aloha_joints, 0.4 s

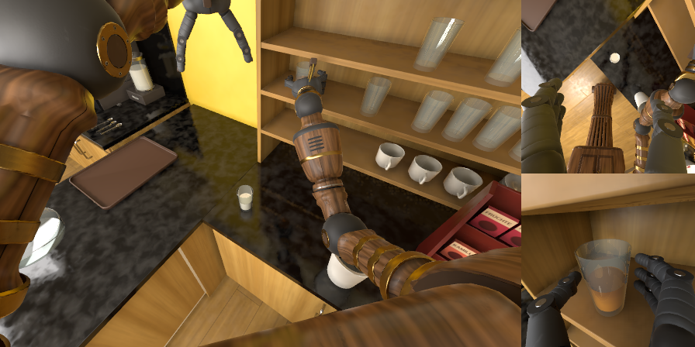R joints 41 2 79 155 40 -66, 859 -328 455, 95 -31 -11, -31 -95 0, 80, tips 0 -50 145, 23 47 147, 0 47 147, -23 47 147. L joints 112 -22 4 9 -114 114, 667 -23 613, 0 0 -100, 0 -100 0, 126, tips 0 76 145, 23 -74 147, 0 -74 147, -23 -74 147. Torso joints 921. Camera 129 -16 795, 67 -14 -73, -20 -98 0
[1.951, -0.380, 0.064, 0.151, -1.988, 1.986, 1.00, 0.000, 0.076, 0.145, 0.023, -0.074, 0.147, 0.000, -0.074, 0.147, -0.023, -0.074, 0.147, 0.714, 0.043, 1.387, 2.699, 0.700, -1.158, 0.63, 0.000, -0.050, 0.145, 0.023, 0.047, 0.147, 0.000, 0.047, 0.147, -0.023, 0.047, 0.147, 0.921]

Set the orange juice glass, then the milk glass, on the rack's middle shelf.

[1.969, -0.379, 0.032, 0.157, -1.972, 1.984, 1.00, 0.000, 0.076, 0.145, 0.023, -0.074, 0.147, 0.000, -0.074, 0.147, -0.023, -0.074, 0.147, 0.637, 0.023, 1.542, 2.710, 0.771, -1.200, 0.92, 0.000, -0.069, 0.145, 0.023, 0.068, 0.147, 0.000, 0.064, 0.147, -0.023, 0.064, 0.147, 0.921]
